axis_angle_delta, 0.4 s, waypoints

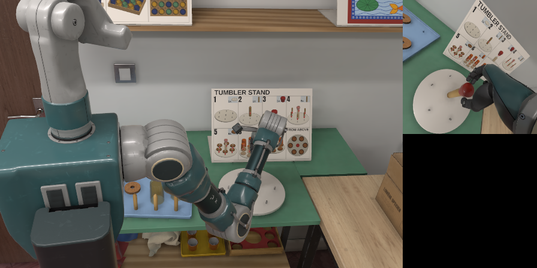R 441 -527 1069, -3 -1 -100, 98 -18 -3, 45, tips 15 17 124, 24 76 125, 7 77 125, -10 41 65, -21 40 59. Base. Camera -535 -111 1867, 81 -18 -56, -19 -98 4

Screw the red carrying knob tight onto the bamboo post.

position: 0.1 -0.1 0.0; rotation: 0.04 -0.02 1.00 47.8; gripper: 4.5; thumb: 0.0 0.0 0.0; index: 0.0 0.0 0.0; middle: 0.0 0.0 0.0; ring: 0.0 -0.1 0.0; little: 0.0 -0.1 0.1
base: 0.0 0.0 0.0
